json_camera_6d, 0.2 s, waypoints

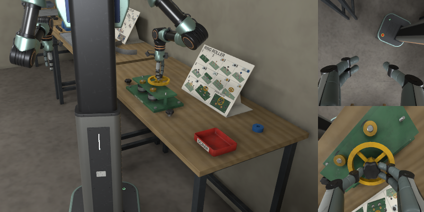R 0 -179 1906, -3 89 45, 18 -43 88, 30, tips 0 -24 145, 12 23 147, -12 23 146. L -605 -224 1853, -3 89 45, 44 41 -79, 55, tips 0 37 145, 12 -35 147, -12 -36 147. Base. Camera 1687, 3 -89 -45
{"right": {"position": [0.000, -0.179, 1.906], "rotation": [-0.983, -0.109, 0.150, 0.183, -0.435, 0.882], "gripper": 0.030, "thumb": [0.000, -0.024, 0.145], "index": [0.012, 0.023, 0.147], "middle": [-0.012, 0.023, 0.146]}, "left": {"position": [-0.605, -0.224, 1.853], "rotation": [0.895, -0.177, 0.409, 0.444, 0.414, -0.794], "gripper": 0.055, "thumb": [0.000, 0.037, 0.145], "index": [0.012, -0.035, 0.147], "middle": [-0.012, -0.036, 0.147]}, "base": [0.000, 0.000, 0.000]}

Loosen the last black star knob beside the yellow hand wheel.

{"right": {"position": [0.001, -0.179, 1.906], "rotation": [-0.771, 0.263, -0.580, -0.636, -0.362, 0.682], "gripper": 0.016, "thumb": [0.000, 0.001, 0.135], "index": [0.012, 0.003, 0.140], "middle": [-0.012, 0.005, 0.140]}, "left": {"position": [-0.605, -0.224, 1.853], "rotation": [0.895, -0.177, 0.408, 0.444, 0.415, -0.794], "gripper": 0.056, "thumb": [0.000, 0.038, 0.145], "index": [0.012, -0.036, 0.147], "middle": [-0.012, -0.036, 0.147]}, "base": [0.000, 0.000, 0.001]}
